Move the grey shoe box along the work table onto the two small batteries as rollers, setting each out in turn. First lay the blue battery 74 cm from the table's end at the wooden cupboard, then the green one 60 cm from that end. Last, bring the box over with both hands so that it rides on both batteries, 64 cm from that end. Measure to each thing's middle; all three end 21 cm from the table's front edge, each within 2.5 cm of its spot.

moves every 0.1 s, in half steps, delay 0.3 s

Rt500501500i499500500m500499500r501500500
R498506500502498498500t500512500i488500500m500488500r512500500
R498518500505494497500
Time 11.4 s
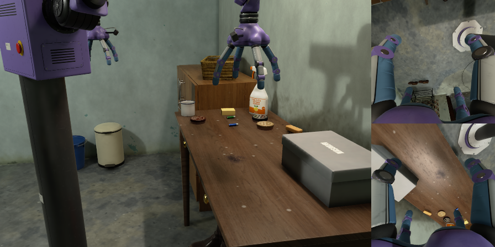C518 R550550526500600500479500598195t500390679i609500679m500609679r391500679 L381550693500600500568500427195t500610679i610500679m500390679r390500679

R499524504507490493500t500510499i489500499m500489499r511500499
R501522506507490493500t500506499i490500499m500490499r510500499
R503520507507492495500t500505500i489500500m500489500r511500500
R506522509507494495500t500506500i488500500m500488500r512500500
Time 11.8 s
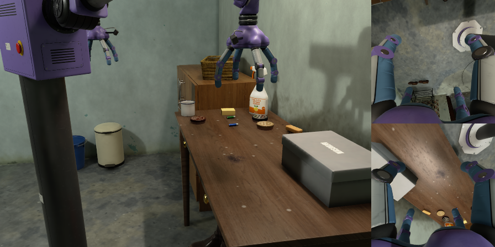C518 R550553526502600502476498597177t500402679i598500679m500598679r402500679 L381550693500600500568500427195t500610679i610500679m500390679r390500679

R512534521510492492500t500507500i487500500m500487500r513500500
R519546530513488486500t500508500i488500500m500488500r512500500
R521558539513484484500t500508500i488500500m500488500r512500500
R519564538514482482500t500509500i488500500m500488500r512500500
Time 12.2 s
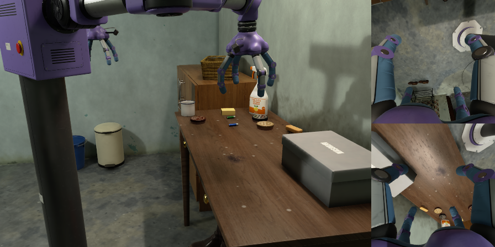C518 R551557528505600508470494595156t500409679i585500679m500585679r415500679 L381550693500600500568500427195t500610679i610500679m500390679r390500679

R515552531511486486500t500509500i488500500m500488500r512500500
R510532522506492489500t500510500i488500500m500488500r512500500
R506520523505494493500t500510500i488500500m500488500r512500500
R506520521503494494500t500512500i488500500m500488500r512500500
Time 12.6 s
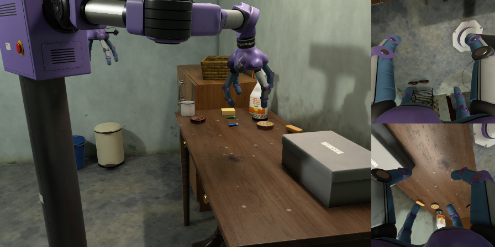C518 R556569535514597518458489590131t500420679i570500679m500570679r430500679 L381550693500600500568500427195t500610679i610500679m500390679r390500679

R505520519503496494500t500512500i488500500m500488500r512500500
R505520519503496494500t500512500i488500500m500488500r512500500
R505518519501496494500t500512500i488500500m500488500r512500500
R507522526501494494500t500512500i488500500m500488500r512500500
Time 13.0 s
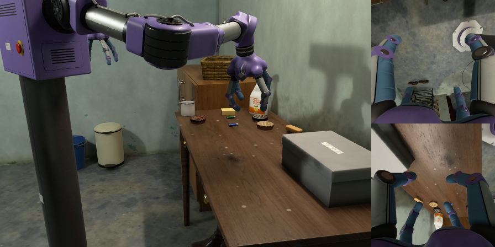C518 R557574540518596522454488588103t500433679i556500679m500556679r444500679 L381550693500600500568500427195t500610679i610500679m500390679r390500679

R508530536501492492500t500512500i490500500m500490500r510500500
R507536548501490492500t500512500i495500500m500495500r505500500
R508538554502490490500t500512500i496500500m500496500r504500500
R509538561500490490500t500502499i494500498m500495498r505500498
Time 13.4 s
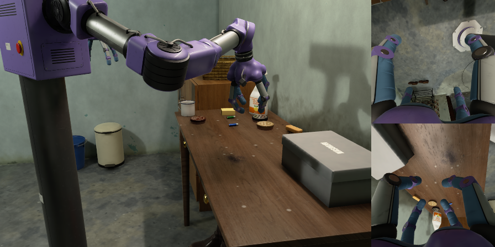C518 R558578545520595524450489586074t500449679i542500679m500542679r458500679 L381550693500600500568500427195t500610679i610500679m500390679r390500679

R508538567500490488500t500508497i484500494m500484494r516500494
R508538575498490487500t500502499i497500499m500497499r503500499
R509540581496490489500t500509498i492500497m500492497r508500497
R512540590494490489500t500498502i509500503m500508503r492500503
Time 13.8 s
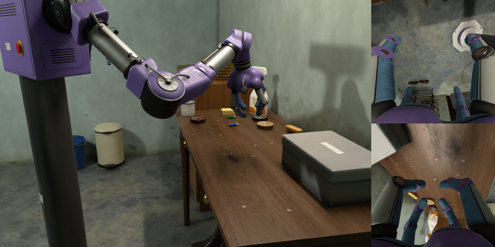C518 R560586557524593527443492581057t500459678i535500678m500535678r465500678 L381550693500600500568500427195t500610679i610500679m500390679r390500679

R512542598494490489500t500499501i502500501m500502501r498500501
R511542604492490488500t500498502i508500503m500508503r492500503
R510542608490492490500t500500501
R508540609488492490500
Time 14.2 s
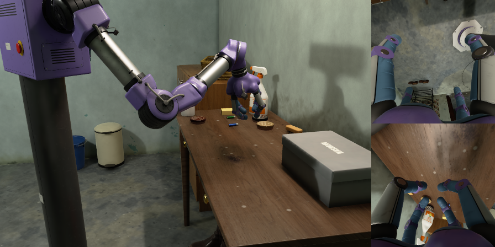C518 R563594574529592526436498577047t500464678i531500677m500531677r469500677 L381550693500600500568500427195t500610679i610500679m500390679r390500679

R504540611488492490500
R500538610486492487500
R494536609486490487500
R490532608486488487500
